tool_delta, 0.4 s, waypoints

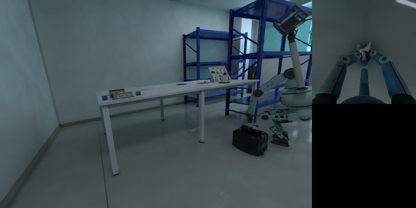R 1330 929 1807, 2 100 1, -99 2 -15, 3, tips 0 -8 149, 8 6 148, -7 6 148. Base. Camera 947, -2 22 98, 100 7 0

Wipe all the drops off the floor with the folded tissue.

R491471501502500505497t500509496i493494496m507495496 B500500500
